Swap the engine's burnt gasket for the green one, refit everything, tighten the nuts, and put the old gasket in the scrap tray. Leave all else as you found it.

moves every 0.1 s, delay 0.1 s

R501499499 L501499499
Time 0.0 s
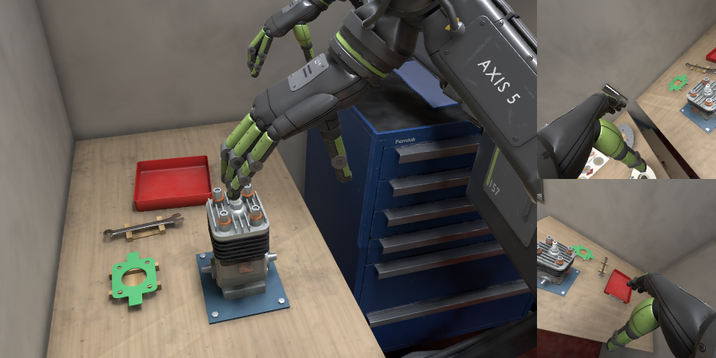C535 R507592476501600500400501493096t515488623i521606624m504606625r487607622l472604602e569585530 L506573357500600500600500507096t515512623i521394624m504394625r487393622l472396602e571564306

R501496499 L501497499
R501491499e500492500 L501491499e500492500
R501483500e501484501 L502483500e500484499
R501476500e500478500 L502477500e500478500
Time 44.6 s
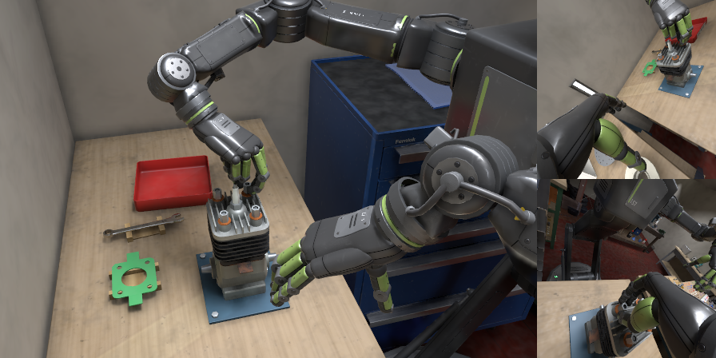C535 R489624423510599492582487445013t515532624i524558625m506563626r489543556l478542551e510569493 L519607346500600500596500472096t515512623i521394624m504394625r487393622l472396602e598568286

R503499502495555498500e538505555
R503499501496553499500
R503499500497542500500
R502498498498530500500e520495518
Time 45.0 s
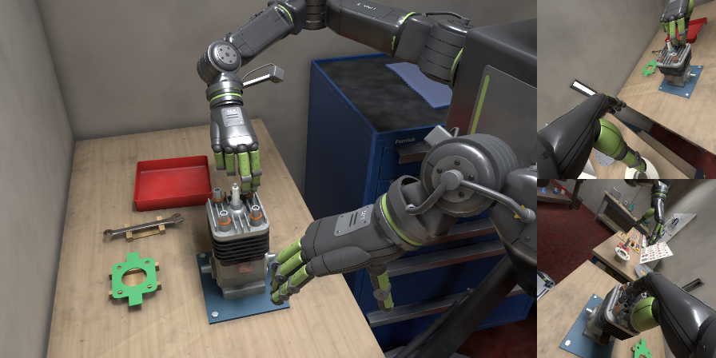C535 R489624424503598479515479403013t515532624i524558625m506563626r489543556l478542551e526571516 L520607346500600500596500472096t515512623i521394624m504394625r487393622l472396602e598567286

R501498498499526500500i499498499
R502499499500525500500i500499499
R502499499500524500500
R502499499501523500500
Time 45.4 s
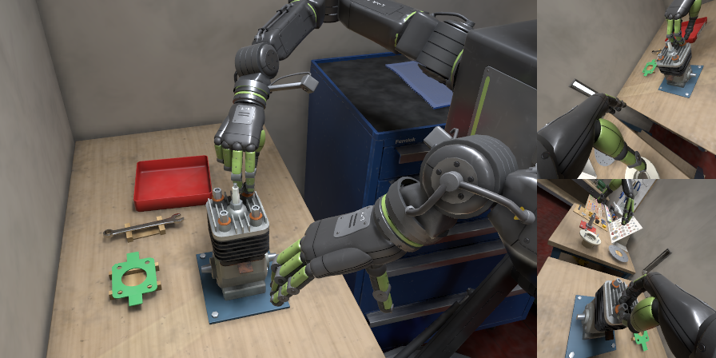C535 R489624424495597477478477405012t515532624i524557624m506561625r489543556l478542551e533569523 L519607346501600500596500472096t515512623i521394624m504394625r487393622l472396602e597568286

R502499499501523499500e501503502
R502499499501523499500i500500501
R501499500501523500500i500504501r500499502l500500502e494506495
R500498499502529499500t500499500r500498506l501498505e486509490
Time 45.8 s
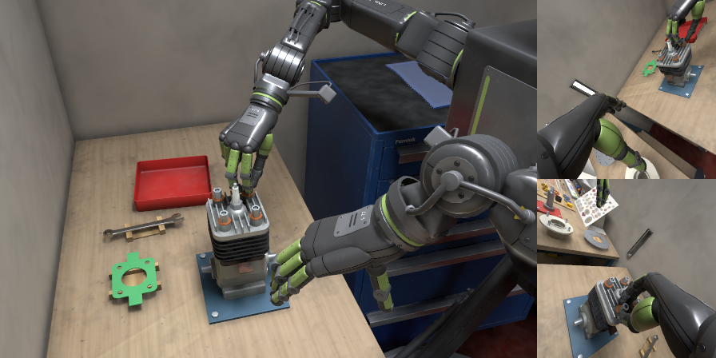C535 R490624424489598482444478420012t515532624i524557624m506563625r489543556l478542551e534570523 L519607346500600500596500472096t515512623i521394624m504394625r487393622l472396602e598568286

R500498499502537498500i500504501r500498504l501497506
R500498498502543497500
R500498497502549495500r500500502l500500502
R500498498502553494500l500500502e457482437
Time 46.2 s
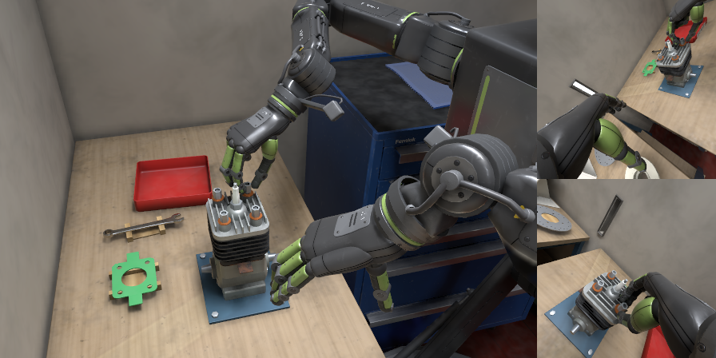C535 R490624423485599491410483459016t515531624i524562626m506563625r490541560l478539556e524571515 L519607346501600500596500472096t515512623i521394624m504394625r487393622l472396602e598568286

R499498499501555493500e465481436
R499498499500555492500r500500502l501499502e475482440
R500499500498555493500l501500501e485475446
R501498502497553494500r500500502l501500501e495466454
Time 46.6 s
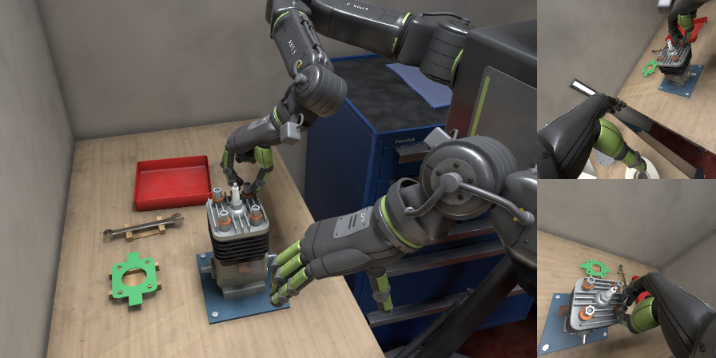C535 R489624423493600499404493528016t515531624i524562626m506563625r490541562l478539558e510564489 L519607345501600500596499472096t515512623i521394624m504394625r487393622l472396602e598568286

R501497502498543496500r500500502e501468466
R501498501498530498500e501483478
R500499501499516499500
Rr500499501
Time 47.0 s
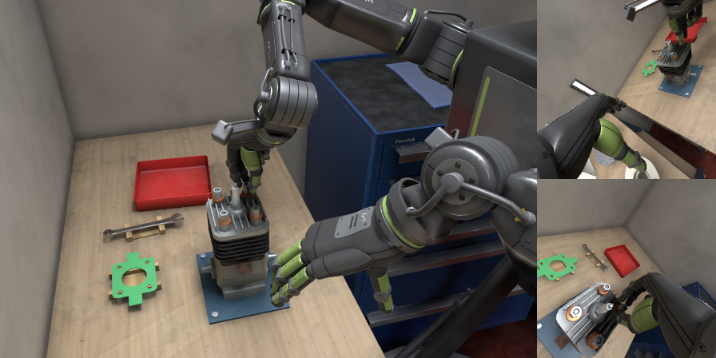C535 R490624423500600497449503586016t515531624i524562626m506563625r490541565l479539559e509552474 L520607345500600500596500472096t515512623i521394624m504394625r487393622l472396602e598568286

hold
Ri500501500
Rt500503501i500494500m500495500
R501498500500499500500
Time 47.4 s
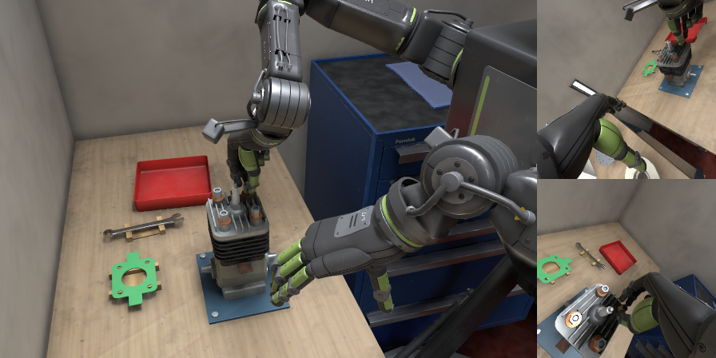C535 R490624423501600497453503588016t515531624i524562626m506563625r490540566l479539559e509552474 L519607346500600500596500472096t515512623i521394624m504394625r487393622l472396602e598568286

R501498500500498500500t500504501i499493500m500494500
R501499501t500506500i499493500m500494500
R501499501500496501500t500503499m500499499
R501499500501486501500t500508497i499497498m500497498r500500499
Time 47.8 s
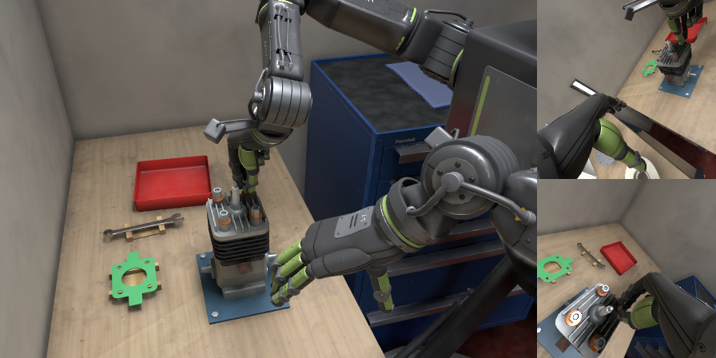C535 R490624423501600497450503587007t515534626i524555627m506557626r490540566l479539559e509552474 L519607346500600500596500472096t515512623i521394624m504394625r487393622l472396602e598568286

R501500500502475502500t501513495i499496497m500495497r500500497l500500498
R502499500503461503500t501514495i499495497m500494497l501500497e507494519
R502499501503450505500t501511497i499496498m500495498r500500497
R502499502502446507500t500511497r500500497l501501497e515501544
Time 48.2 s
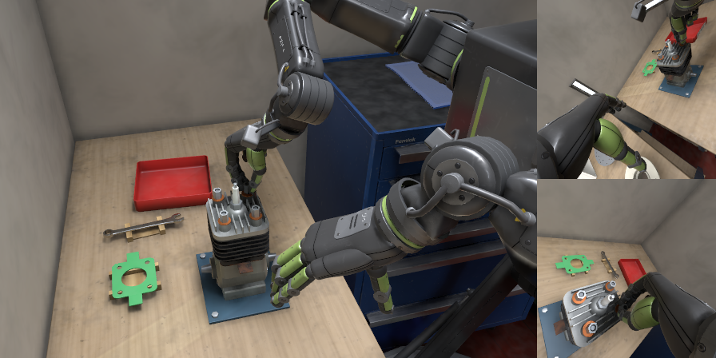C535 R490624423497600501416497555005t516536624i524554625m507557625r490540563l479539557e510551479 L520607345501600500596500472096t515512623i521394624m504394625r487393622l472396602e598568286

R503499502501446507500t500512496i499495498m499494497e519512555
R502499502500446507500t500514495i499494498m499493497r500500497l500500498e525529566
R501500502499447507500r500501497l500500498
R501500502497453506500l500500498
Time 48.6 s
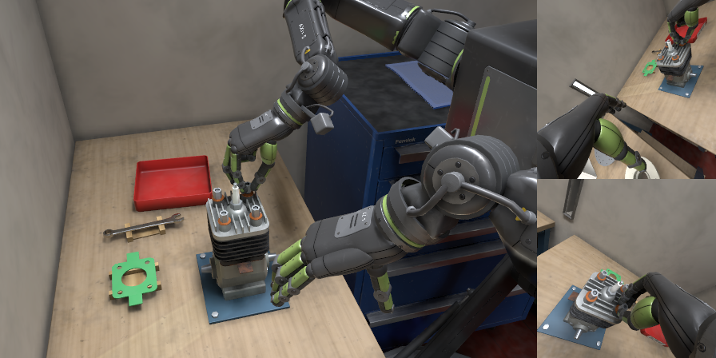C535 R490624423487599495404487475004t516536624i524554625m506557625r490540560l479540554e518556502 L519607346500600500596500472096t515512623i521394624m504394625r487393622l472396602e598568286

R501500502497459504500t499513496r500501497l500501498
R500500501497464503500m500492496r500501498l500501498e525512525
R500500501497471502500
R500499500498477501500
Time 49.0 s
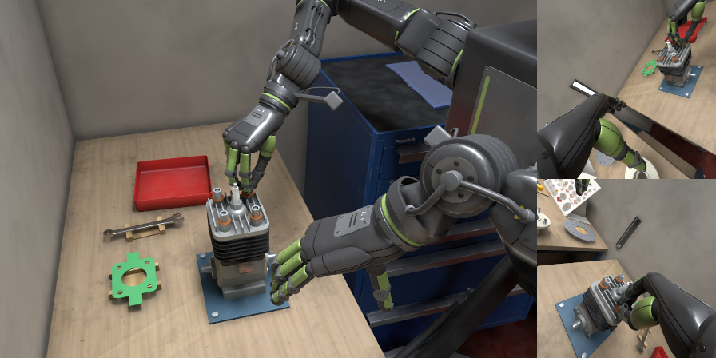C535 R490624423486598484436479426004t516537624i524554625m506558626r490541557l478541552e532566521 L519607346501600500596500472096t515512623i521394624m504394625r487393622l472396602e598568286

R499500500499479500500r500501499l500501499
R499500500499479501500e500505501
R499499500499478501500
R499500501500476500500e493510496
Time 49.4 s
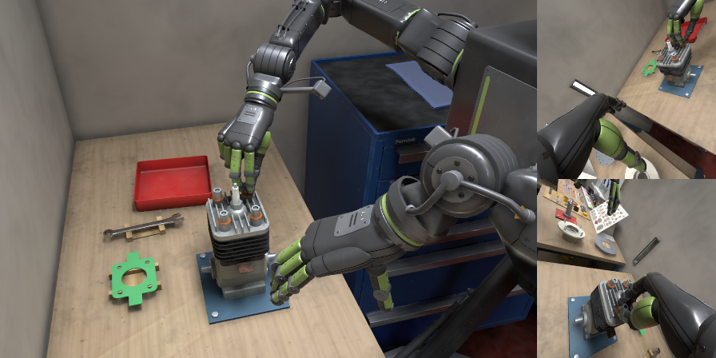C535 R490623424490597479459477412004t516536624i524554625m507558626r490542556l478542551e534567523 L519607346500600500596500472096t515512623i521394624m504394625r487393622l472396602e597568286

R499500500500475500500e489514493
R499499500500474500500
R499499500501472500500e482511485
R498499499502462501500
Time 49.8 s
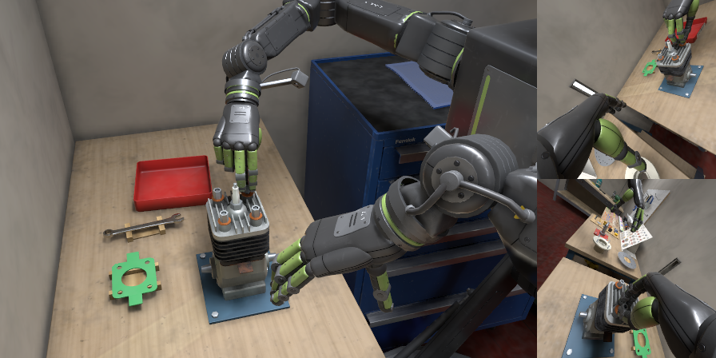C535 R489623424498597477493477403004t516536624i524554625m507558626r490542556l478542551e530571521 L519607346500600500596500472096t515512623i521394624m504394625r487393622l472396602e597568286

R498499499503452501500
R499499498504446502500
R500499497505444503500
R501498497505445505500e468495440
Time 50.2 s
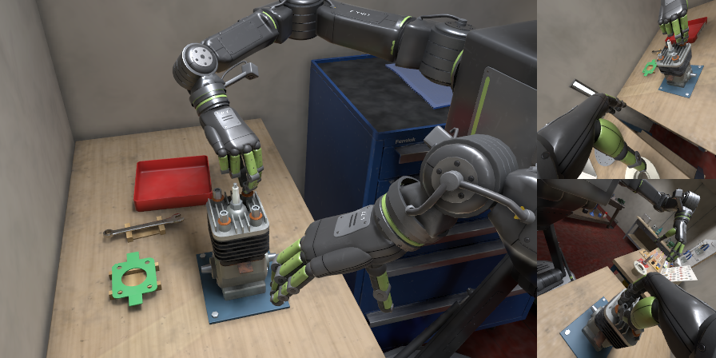C535 R489623423509598486564483425004t516537624i524554625m507558626r490542556l478542551e516573505 L519607346500600500596500472096t515512623i521394624m504394625r487393622l472396602e597568286

R501498498504445506500
R502497498503444507500e484488449
R503497499502446508500
R502497500502455507500
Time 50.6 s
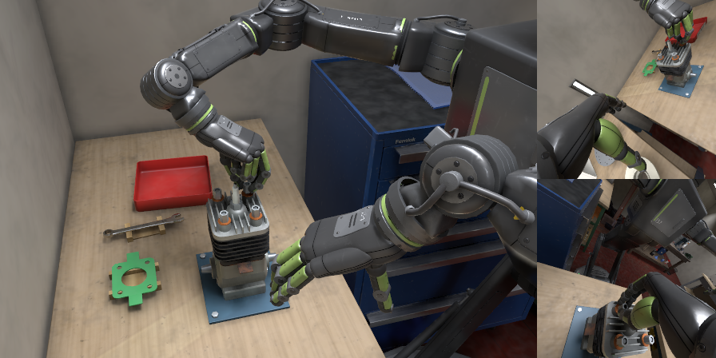C535 R489623423505600497600495497004t516537624i524554625m507558626r490542556l478542551e506571482 L519607346500600500596500472096t515512623i521394624m504394625r487393622l472396602e598568286

R502498500501467504500e497491479
R502498500501481502500
hold
R501499501
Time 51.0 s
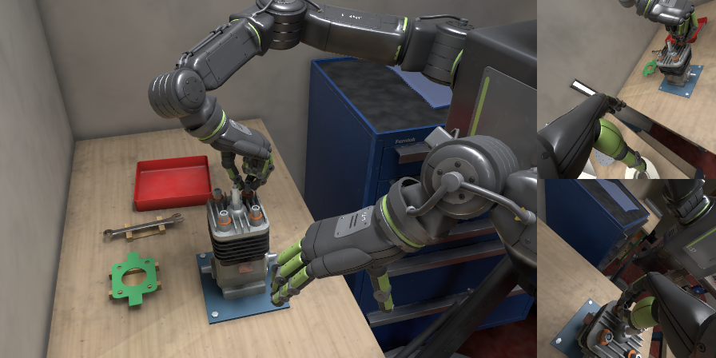C535 R489623423500600498593500537004t516537624i524554625m507558626r490542556l478542551e505567474 L520607346500600500596500472096t515512623i521394624m504394625r487393622l472396602e598568286

Rt499512496m499490495r500501500
hold
R501496500
R501493500
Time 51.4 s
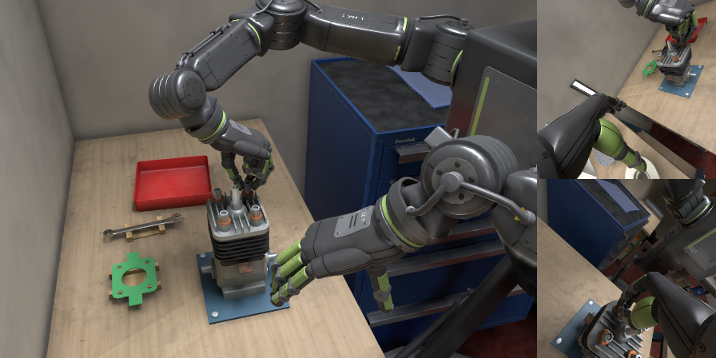C535 R489623423500600499593500538004t515536624i524554625m506558625r490543556l478542551e505567473 L519607346500600500596500472096t515512623i521394624m504394625r487393622l472396602e598568286

R501488500e502489498
R501483501e503482497
R501476503500503500500e504483501
R501473506500508500500e504488507
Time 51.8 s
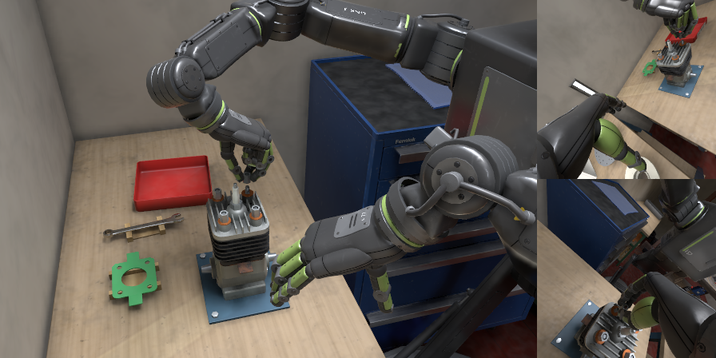C535 R489617423500600499593500537004t515536624i524554625m506558625r490543556l478542551e506562473 L519607346501600500596500472096t515512623i521394624m504394625r487393622l472396602e598568286

R500481514500521500500e506494521
R500493524500534500500e509500536
R499501530500541500500e513505546
R500503531499544500500e518511552
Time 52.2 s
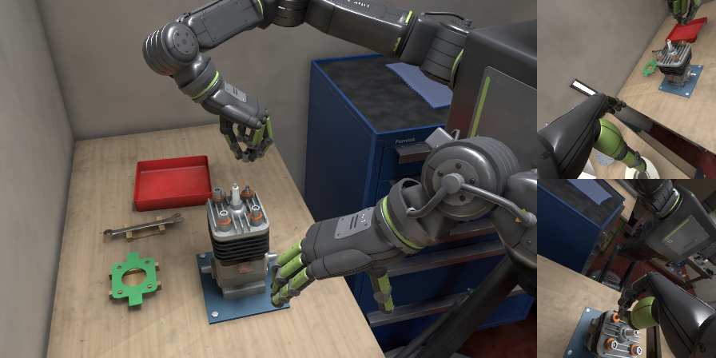C535 R489611430500600499600500499004t515536624i524554625m506558625r490543556l478542551e509559483 L519607345501600500596500472096t515512623i521394624m504394625r487393622l472396602e598568286

R504507530499543500500e523513553
R510514529500540499500e528515552
R521525527500534499500e534517551
R531536526500529500500
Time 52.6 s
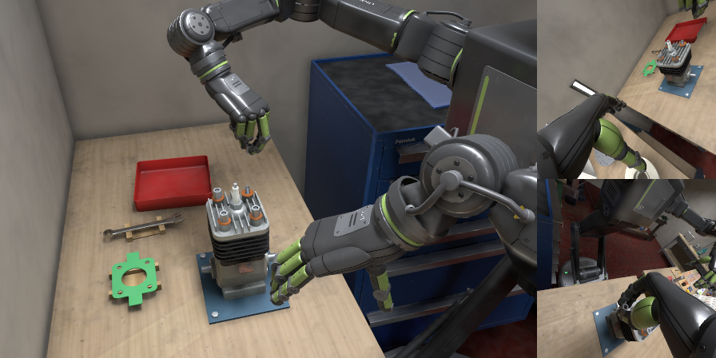C535 R491616444500600498580499440004t515536624i524554625m506558625r490543556l478542551e519564506 L519607346500600500596500472096t515512623i521394624m504394625r487393622l472396602e598568286

R536541526500527500500
R536542525500526500500
R530546521500522500500
R523549517500518500500
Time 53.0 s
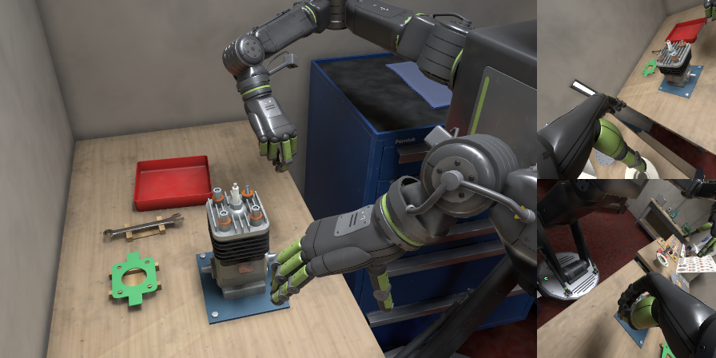C535 R505635455500600498550499413004t515536624i524554625m506558625r490543556l478542551e538575527 L519607346500600500596500472096t515512623i521394624m504394625r487393622l472396602e598568286

R515554511500512500500
R507556506500507500500
R503549504500504500500
R502538502500503501500
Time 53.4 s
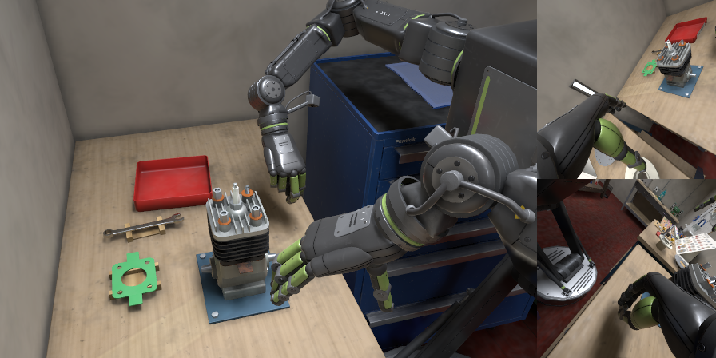C535 R510660460500600499534499406004t515536624i524554625m506558625r490543556l478542551e546580532 L519607346501600500596500472096t515512623i521394624m504394625r487393622l472396602e597568286

R501526501
R502516500
R501508499
R501504500500500500500
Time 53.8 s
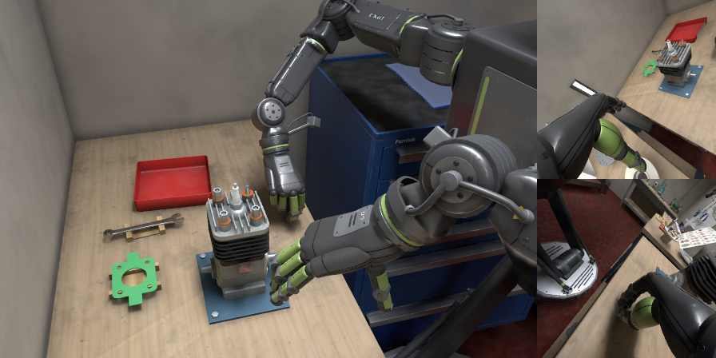C535 R510671461499600499533499405004t515536624i524554625m506558625r490543556l478542551e542581529 L519607346501600500596500472096t515512623i521394624m504394625r487393622l472396602e598568286

R501501500
hold
hold
Rt500507498i499498499m500495498
R501499500500501500500t500501500i500499500m500499500
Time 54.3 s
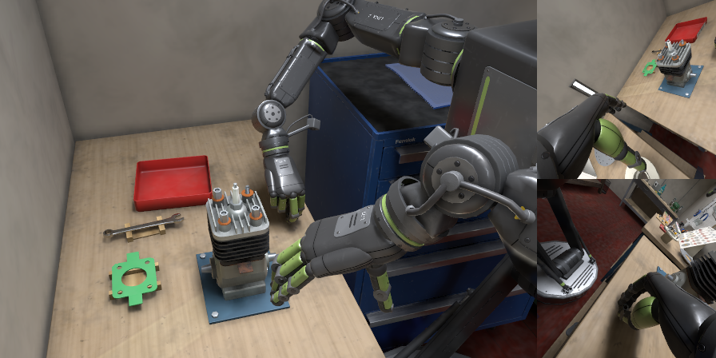C535 R510672461499600499533499405004t515536624i524553625m506557625r490543556l478542551e541582529 L519607346500600500596500472096t515512623i521394624m504394625r487393622l472396602e598568286

Rt500498500i500502500m500502500
R501498500500499500500t500496500i500504500m500504500
R501493500t500492500i500512500m500509500r500499502l500499501
R500484499500501500500i500512500m500509500r500497503l500498504
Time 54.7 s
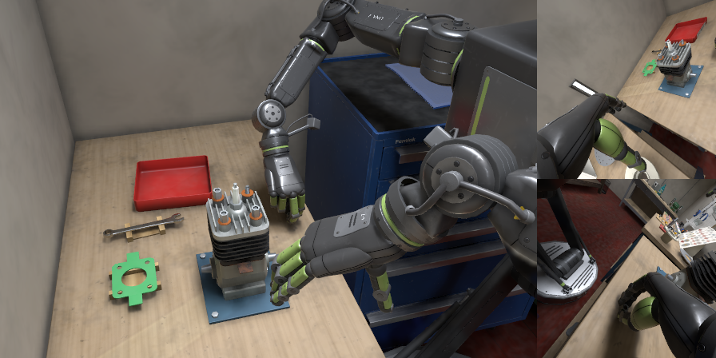C535 R510671461500600499533499406010t515533625i524556625m506560625r490543556l478542551e541582529 L519607346501600500596500472096t515512623i521394624m504394625r487393622l472396602e598568286

R496473496500509500500t500496500i500508500m500504500r500498506l501497504
R491463493499519500500r500499505l501499505
R485458491499530500500
R480457489499538500500r500500502l500500502
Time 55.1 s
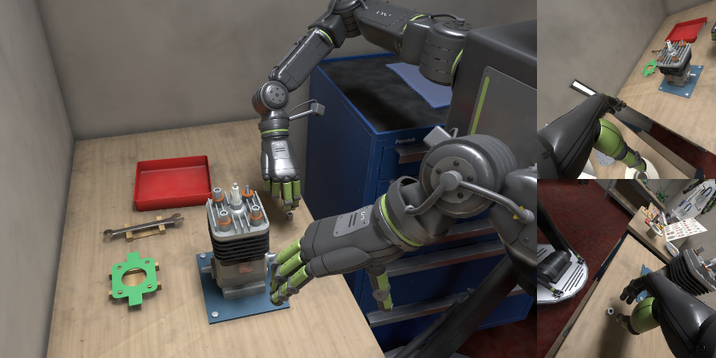C535 R508661459500600498519498402024t515527625i524566625m506566625r490541561l478539555e547581532 L519607346501600500596499472096t515512623i521394624m504394625r487393622l472396602e598568286

R479459488498539500500r500500502l500500502
R480462488498536500500
R481463488499535500500r500500502l500500502
R482464489499535500500
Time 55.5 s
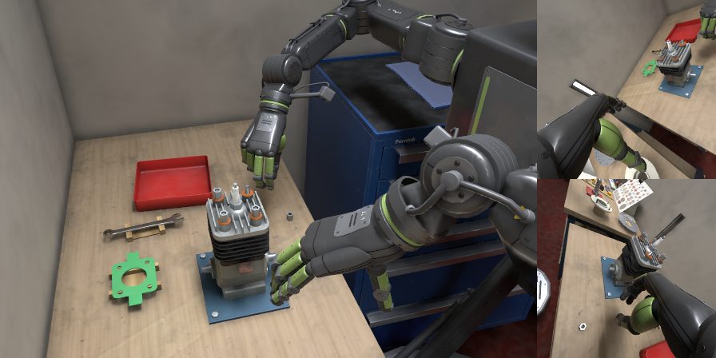C535 R499643454498600495464495407023t515527625i524566625m506566625r490541564l478539558e555581536 L519607346501600500596500472096t515512623i521394624m504394625r487393622l472396602e597568286

R482464489499535501500r500500502
R482463488499536501500l501500501
R482463487499538501500
R486468483499540501500
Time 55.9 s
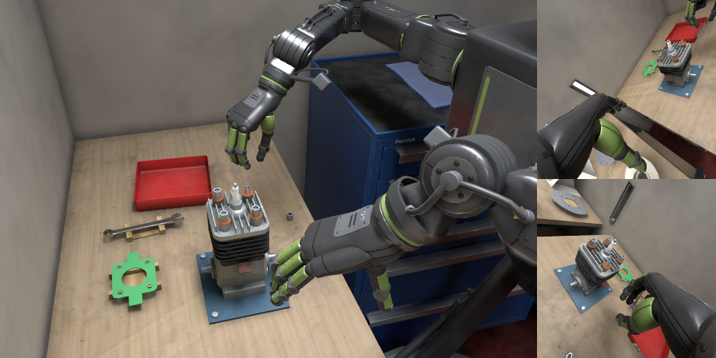C535 R489625448495600496418493443023t515527625i524566625m506566625r490541566l479539559e549579534 L519607346501600500596500472096t515512623i521394624m504394625r487393622l472396602e597568286

R494478478500541502500
R501486473500542502500e441480452
R505490469500544502500e438476438
R508492467501545502500e442473424
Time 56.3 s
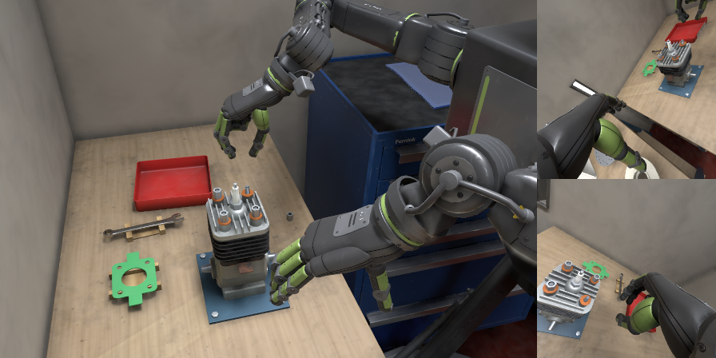C535 R487616438492600498400492502023t515527625i524566625m506566625r490541566l479539560e528573519 L519607346501600500596499472096t515512623i521394624m504394625r487393622l472396602e597568286

R509494466502545501500e454468415
R509494466502545500500e471459414
R508493467502545500500e486458417
R507492469503545501500e498463422
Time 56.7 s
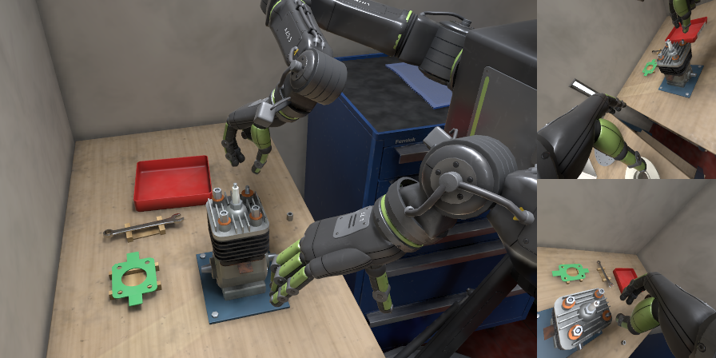C535 R490614423492600505424490564023t515527625i524566625m506566625r490541566l479539560e509558484 L519607346501600500596499472096t515512623i521394624m504394625r487393622l472396602e598568286

R507492469502545501500e507468426
R507495470502543501500e512477434
R505501475501535501500e512488447
R503510483500525500500e508498463
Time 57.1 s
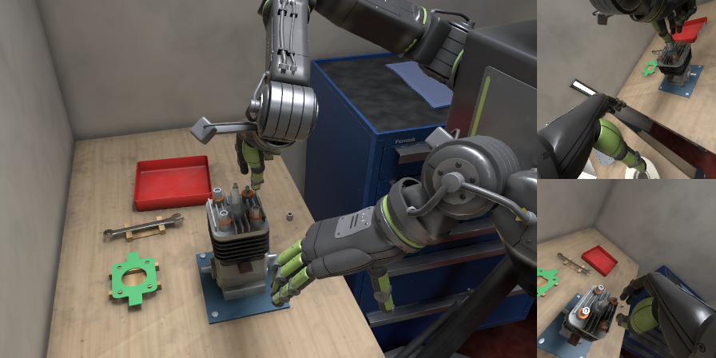C535 R493612410497599513480487597023t515527625i524566625m506566625r490541566l479539560e511544452 L520607345500600500596500472096t515512623i521394624m504394625r487393622l472396602e598568286

R502519493500512500500e501507480
R501525500500503500500e496513491
R501521502
R501515501
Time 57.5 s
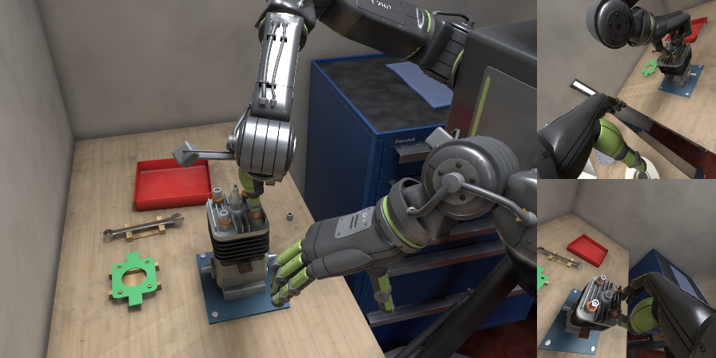C535 R494621406499599514496486599023t515527625i524566625m506566625r490541566l479539560e513546441 L519607345500600500596500472096t515512623i521394624m504394625r487393622l472396602e598567286

R501510501
R501506501
R501502501499500500500
hold
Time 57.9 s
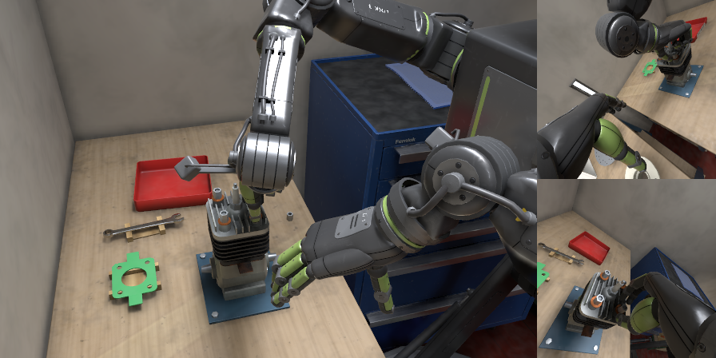C535 R494625406499599514496486599023t515527625i524566625m506566625r490541566l479539560e512549440 L520607345500600500596500472096t515512623i521394624m504394625r487393622l472396602e598568286

hold
R501499502500499500500t500504499i500499500m500498500
R501500501500498500500t500506499i500496500m500495500
R501500501t500506500
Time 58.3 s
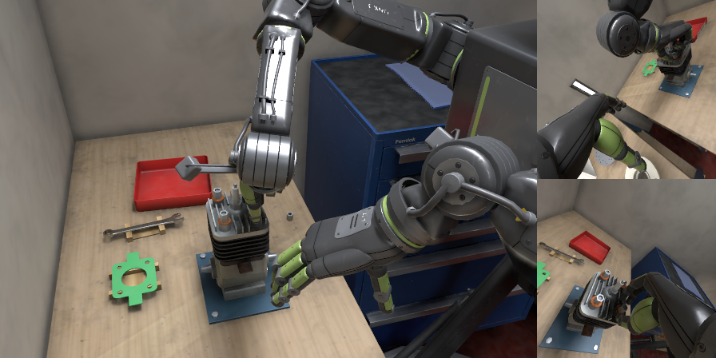C535 R494625406499599513495487599021t515529624i524565625m506565625r490541566l479539560e512549441 L520607345500600500596500472096t515512623i521394624m504394625r487393622l472396602e598568286

R501499501500497500500i500496500m500495500
R501499501502487500500t500503500i500496500m500495500
R502499501503476501500t500504500i500496500m500495500
R503499501503462502500t500505500i500496500m500495500
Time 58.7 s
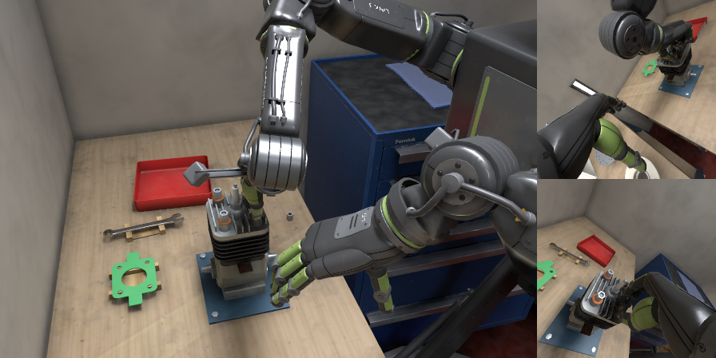C535 R494625406497599515481485597011t515534624i524560625m506559625r490541566l479539560e512548441 L519607345500600500596500472096t515512623i521394624m504394625r487393622l472396602e598568286

R503499502503451502500t500499500i500496500m500500499e506481513
R502499503503447502500i500496500m500501499e501487526
R501499503502446502500i500495500
R501499504500446500500t499503499i499500500e495499553
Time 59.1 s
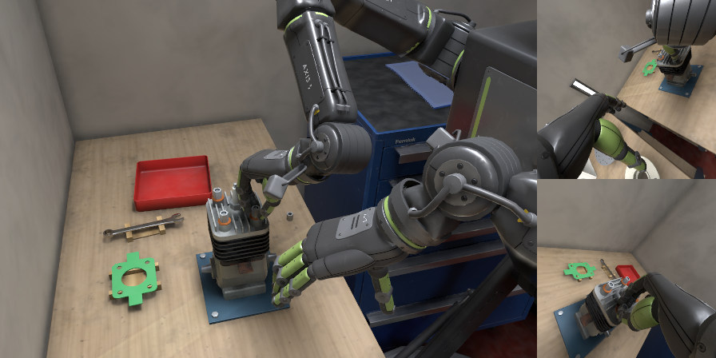C535 R494625406483598512421479558010t516532625i524556626m506558625r490541566l479539560e513542447 L520607345500600500596500472096t515512623i521394624m504394625r487393622l472396602e598568286

R502500504499446498500t500512497i499498499m500496499r500500499l500500499e493513572
R501500504499446498500t501518494i498495497m499492497r500500497l500500497e499520584
R499499504500446497500t502521493i498491496m499490496e512518585
R498498503501449496500t500519493i498491496r500500497e521512574
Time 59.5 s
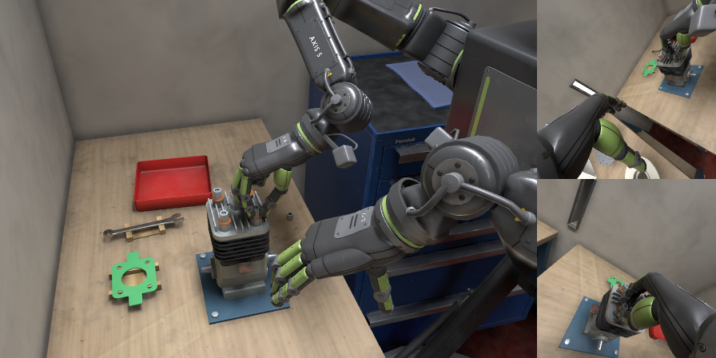C535 R495625407482598496404481481005t517536624i524556625m506557625r490541565l479539558e512545476 L519607346500600500596500472096t515512623i521394624m504394625r487393622l472396602e598568286

R498499503502452495500t498518493i498490496r500500497l501500498
R498499502502461496500t496516494l501501498e518498532
R498498501501474498500r499500497l501501498
R498498500501482499500t495516494r499500497l500500498
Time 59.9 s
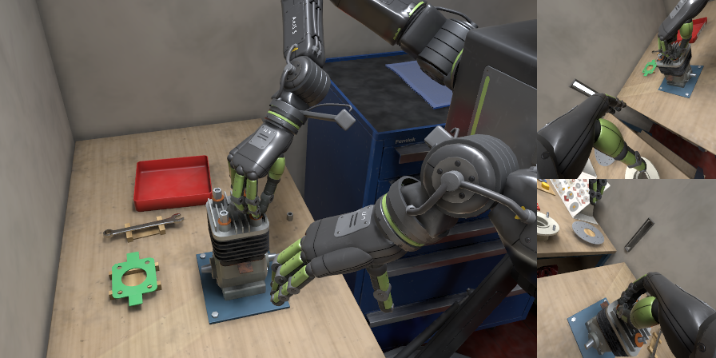C535 R494625407491599490435487425003t519538624i524556625m506556624r491541561l479540555e520548499 L519607346500600500596500472096t515512623i521394624m504394625r487393622l472396602e598568286

R498499501501484498500t495516494m500493497l500500498
R499499501502484498500t495516494i498492497r500501497l500500498
R498498501502484499500t496517493l500501498e500500499
R498499501502483499500t496517493m500492496r500501498e496511504
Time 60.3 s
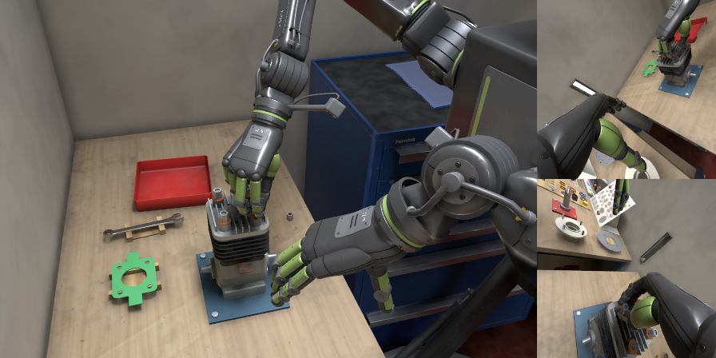C535 R494624407496600491456490411003t517537624i524555625m506557625r490541558l479540553e522542499 L520607345500600500596500472096t515512623i521394624m504394625r487393622l472396602e598568286

R498499500502481499500r500501498l500501499e493522509
R498499500502480499500l500501499e490533510
R499498500502480500500e490535507
R499498500503480500500e490530502
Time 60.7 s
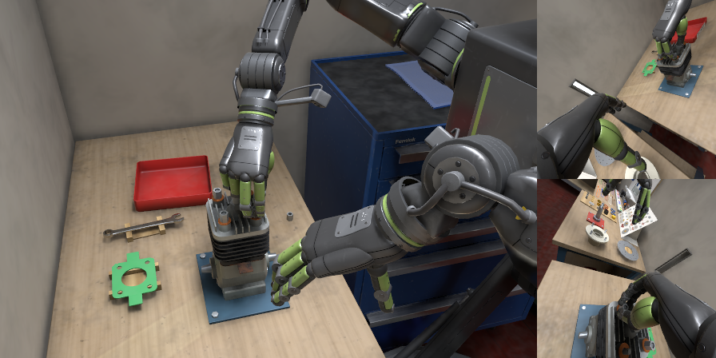C535 R494624407498600493483493402004t517536624i524554625m506556624r490542556l478542551e520551502 L520607346500600500596500472096t515512623i521394624m504394625r487393622l472396602e598568286

R498498500503477500500e489528496
R498498500504466500500e484531487
R499498500505454501500
R499499499504448502500t495518493r500501500
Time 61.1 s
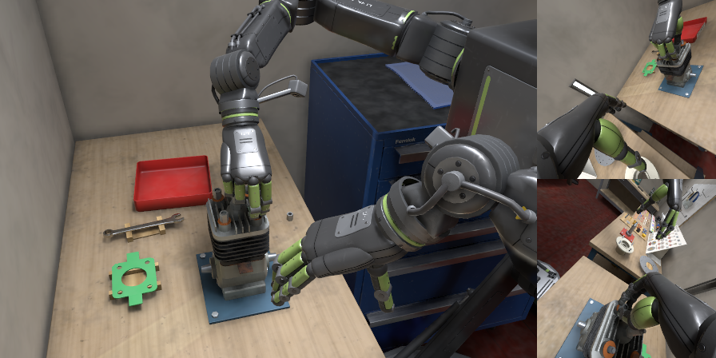C535 R494624407499600499527499404004t517537624i524554625m506557624r490542556l478542551e515564500 L520607346500600500596500472096t515512623i521394624m504394625r487393622l472396602e598568286

R500498499503446502500
R500498500502445502500e483505454
R500498499501445501500
R500498499501445499500e490499452
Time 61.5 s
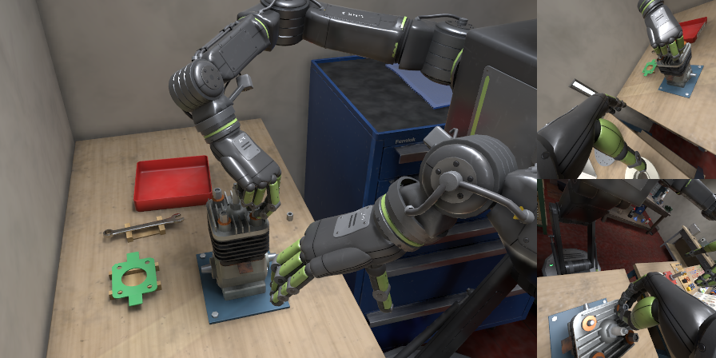C535 R494624407495600500589505454004t515537624i524554625m506557624r490543556l478542551e507569484 L519607346501600500596500472096t515512623i521394624m504394625r487393622l472396602e597568286

R500498499501445498500e493495451
R500498499501445497500
R501498499502446496500e499494456
R501498498503455496500e502488462
